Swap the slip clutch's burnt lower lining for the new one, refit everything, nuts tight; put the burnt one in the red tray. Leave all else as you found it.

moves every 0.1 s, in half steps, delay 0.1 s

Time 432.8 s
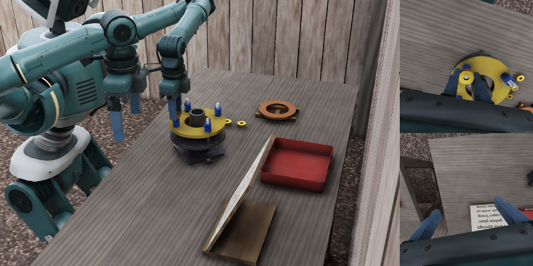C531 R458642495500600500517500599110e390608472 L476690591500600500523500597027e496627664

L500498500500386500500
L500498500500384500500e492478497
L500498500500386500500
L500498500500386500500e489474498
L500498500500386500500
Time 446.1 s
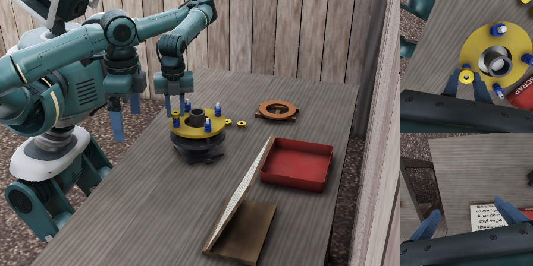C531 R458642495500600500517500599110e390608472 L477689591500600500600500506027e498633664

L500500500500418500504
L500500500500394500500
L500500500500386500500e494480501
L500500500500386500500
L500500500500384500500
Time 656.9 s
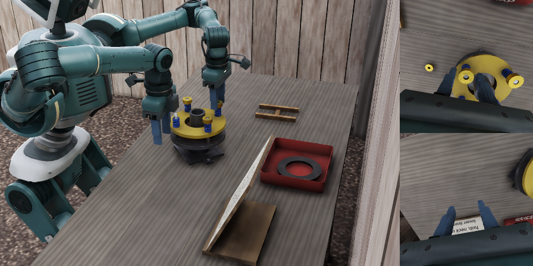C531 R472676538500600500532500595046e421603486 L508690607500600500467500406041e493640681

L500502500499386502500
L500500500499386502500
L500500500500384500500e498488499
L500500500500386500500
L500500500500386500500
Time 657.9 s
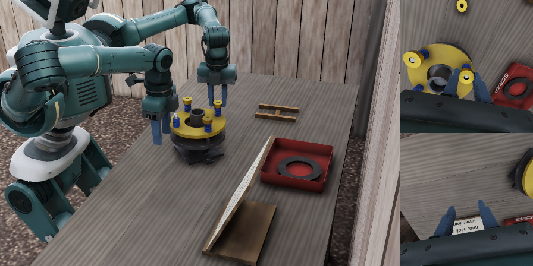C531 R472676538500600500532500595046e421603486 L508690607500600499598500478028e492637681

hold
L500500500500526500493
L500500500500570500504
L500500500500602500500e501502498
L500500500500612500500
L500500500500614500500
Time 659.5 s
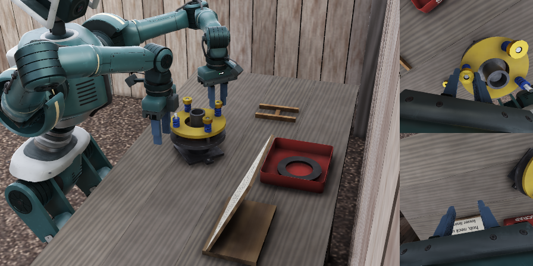C531 R472676538500600500532500595046e421602486 L508690607499600500406499465027e493642681

L499500497498614499500
L499500497498614499500e500502500
L499500497498616499500
L498500499498614499500
L498500499498614499500
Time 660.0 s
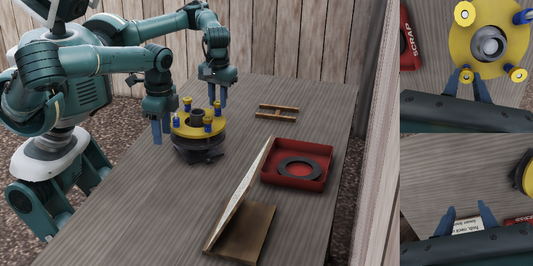C531 R472676538500600500532500595046e421602486 L508690607499600500423500564027e493643680

L498500499498614499500
L498500499498614499500e499500502
L498500499498616499500
L498500499500616500500
L498500499500614500500
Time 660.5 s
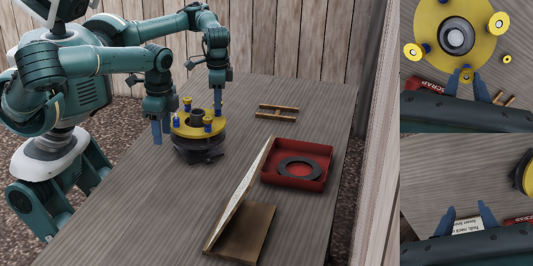C531 R472676538500600500532500595046e421603486 L508690607500600500518500598027e493644680

L498500499500614500500
L498500499500590500500
L498500499500546500500e500498500
hold
hold
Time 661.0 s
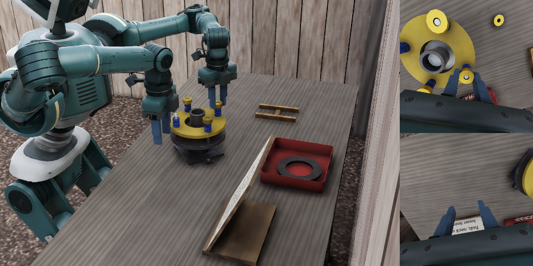C531 R472676538500600500532500595046e421602486 L508690607500600500585500553027e494645680

hold
L500500500500500500514
hold
hold
hold
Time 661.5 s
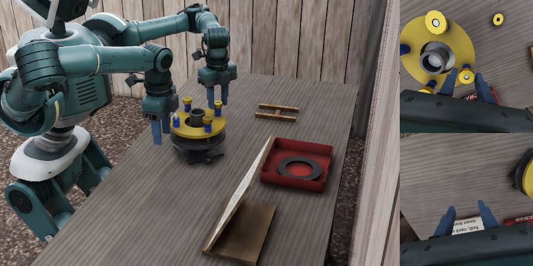C531 R472676538500600500532500595046e421602486 L508690607500600500585500552041e494645680

L500500500500474500500
L500500500500428500500
L500500500500396500500
L500500500500386500500e498488503
L500500500500384500500
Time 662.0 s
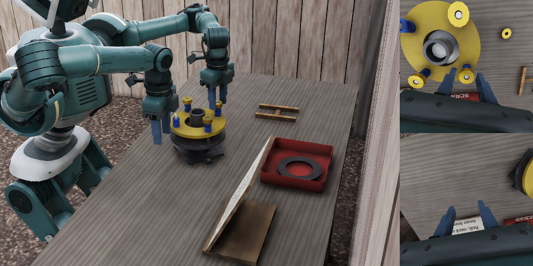C531 R472676538500600500532500595046e421602486 L508690607500600500554500584041e494645680

L500498500500382500500
L500500500500384500500
L500500500498384499500
L500500500498384499500
L500500500499384502500e498492503
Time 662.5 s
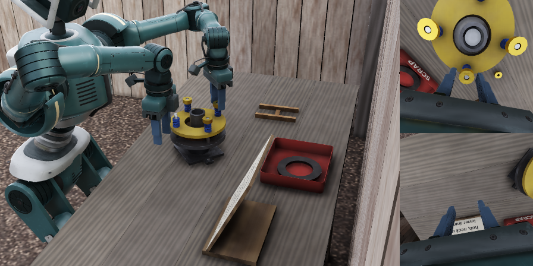C531 R472676538500600500532500595046e421602486 L508690607500600500452500588041e493644680

L500500500499384502500
L500500500500384500500
L499500502500384500500
L500500500500384500500
L500500500500384500500e499492502
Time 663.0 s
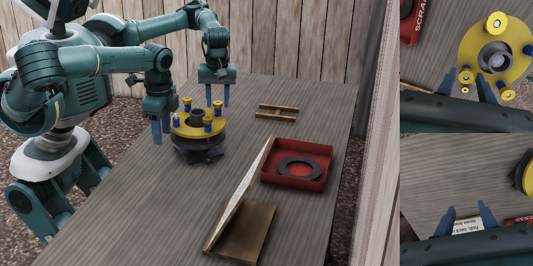C531 R472676538500600500532500595046e421603486 L508690607500600499400500500041e493642681

L500500500500384500500
L500500500500384500500
L500500500500384500500e499490497
L500500500500384500500
L500500500500384500500
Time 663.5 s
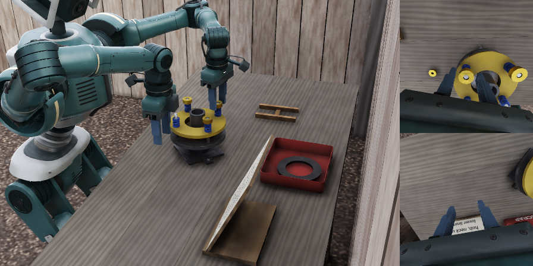C531 R472676538500600500532500595046e421602486 L508690607500600500462500407041e493640681

L500500500499384502500
L500500500500384500500e498488499
L500500500500410500460
L498500499500456500500
L500500500
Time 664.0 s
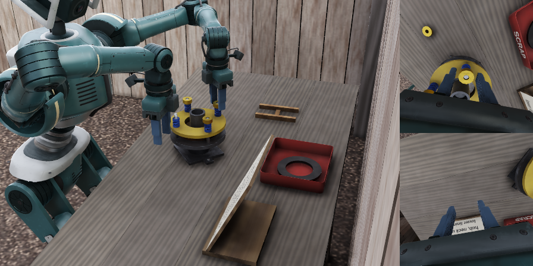C531 R472676538500600500532500595046e421602486 L508690607500600500549500413038e493638681

hold
hold
hold
L500500500500524500500
L500500500500570500500
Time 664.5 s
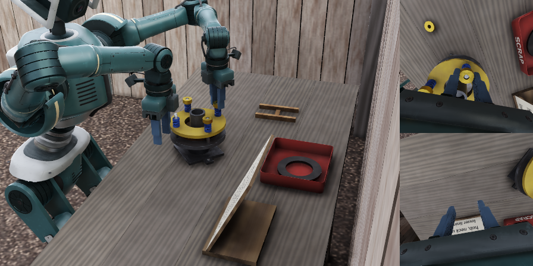C531 R472676538500600500532500595046e421602486 L508690607500600500551500414027e493638681

L500500500500602500500
L500500500500612500500
L501500498500612500500
L501500498500614500500e501502498
L501500498500614500500
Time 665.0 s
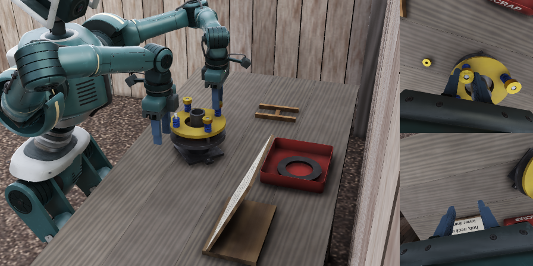C531 R472676538500600500532500595046e421602486 L508690607500600500461500408027e493641681

L501500498500614500500
L501500498500614500500
L501500498500614500500e501502498
L499500497498614499500
L499500497498614499500
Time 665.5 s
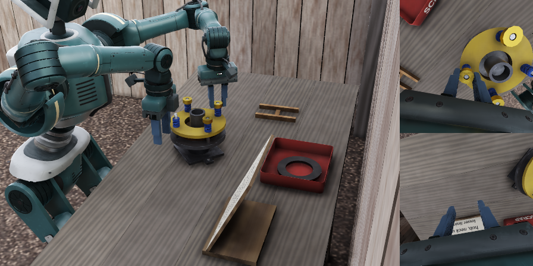C531 R472676538500600500532500595046e421602486 L508691607500600500401499488027e493642681

L499500497500614500500
L499500497498614499500
L499500497498604499500e499500502
L499500497500586500500
L498500499498572499500
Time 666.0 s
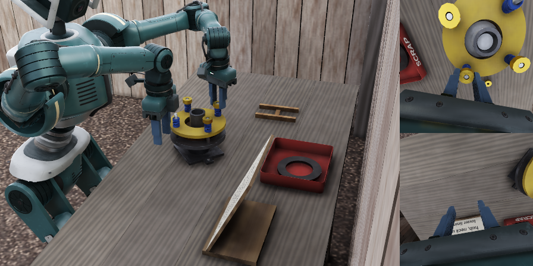C531 R472676538500600500532500595046e421602486 L508691607500600500436500577027e493643680

L498500499498568499500
L498500499500554500500
L498500499500528500500
hold
hold
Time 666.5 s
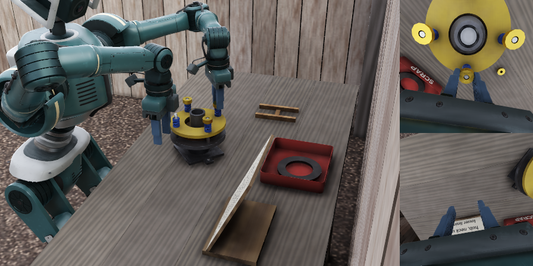C531 R472676538500600500532500595046e421603486 L508691607500600500473500596027e493644680

L498500499500504500519
hold
hold
hold
L500496500500500500500
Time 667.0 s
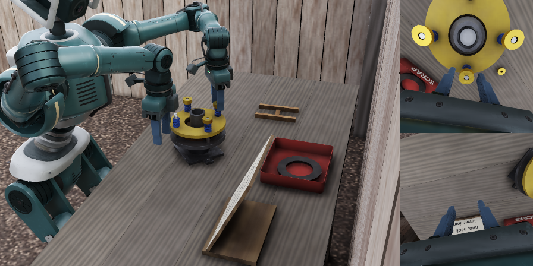C531 R472676538500600500532500595046e420603486 L508691607500600500474500597046e493644680

L501474503500492500500
L500454512500480500500
L496456543500446500500
L493470577500410500500e460486565
L491484594500394500500e446496582
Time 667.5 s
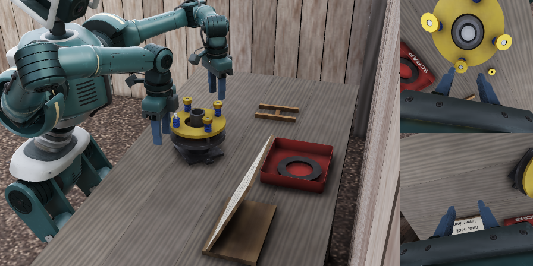C531 R472676538500600500532500595046e421603486 L507683613500600500448500586046e492641683

L491496597500390500500e440504580
L492508595500390500500
L492522593499390502500
L493548577499390502500
L494570553502392501500
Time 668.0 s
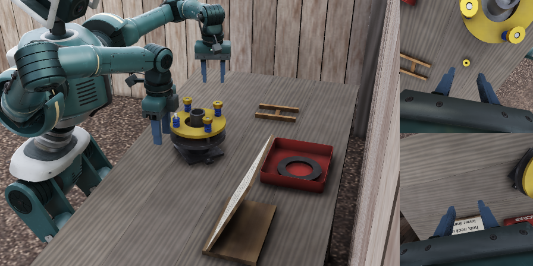C531 R472676538500600500532500595046e420603486 L505685638500600499400500500046e475643704

L497586529502392501500
L500594512500390500500
L499596502500392500500
L500594500500398500500e506512499
L501580498500432500500
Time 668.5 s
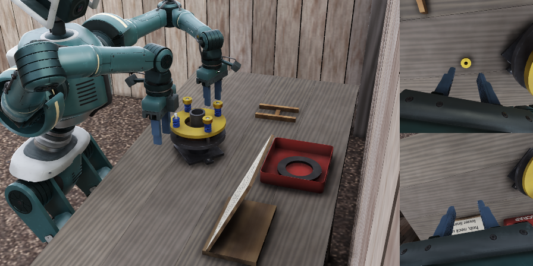C531 R472676538500600500532500595046e421603486 L505709644500600500446500416046e468650710

L501558498500470500500
L500532500500492500500
L500510500
hold
hold
L500514500
